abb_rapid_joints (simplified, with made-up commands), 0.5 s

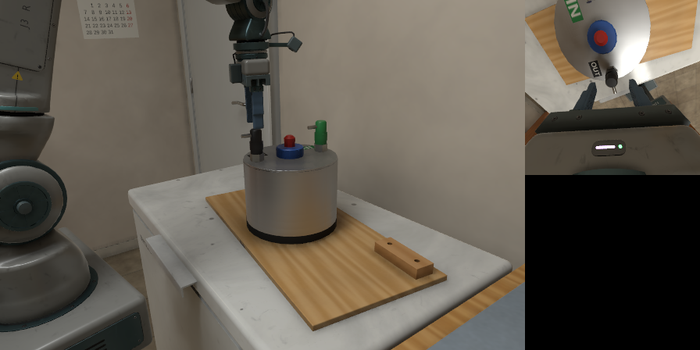R joints 0 11 -3 103 1 66 29, 503 -20 267, 0 0 -100, -53 -85 0, 60. Torso joints 533. Camera -22 -591 416, 65 69 -33, 72 -70 -4
MoveAbsJ [-0.1,10.8,-3.1,103.4,0.6,65.8,28.7], v10, fine, tool0;
g_MoveTo 60.0;
Set_torso [533.3];

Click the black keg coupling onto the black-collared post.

MoveAbsJ [0.6,7.6,-3.6,95.2,0.4,77.2,27.7], v200, fine, tool0;
